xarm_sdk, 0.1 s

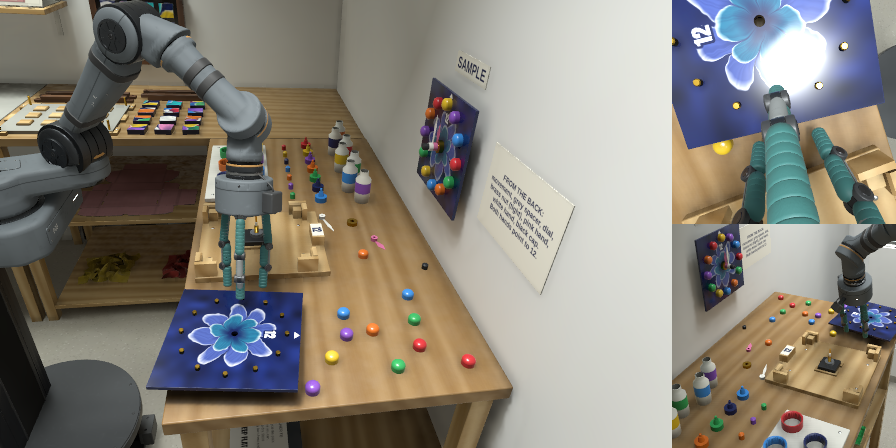R 529 -204 41, -5 -30 -95, -93 -34 15, 60. Camera 551 -884 591, 18 83 -52, 98 -17 6
arm.set_servo_cartesian([528.6, -203.8, 40.5, 170.8, -15.3, -67.3])
arm.set_gripper_position(401)

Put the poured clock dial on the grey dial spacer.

arm.set_servo_cartesian([528.5, -205.8, 33.6, 170.9, -15.4, -67.3])
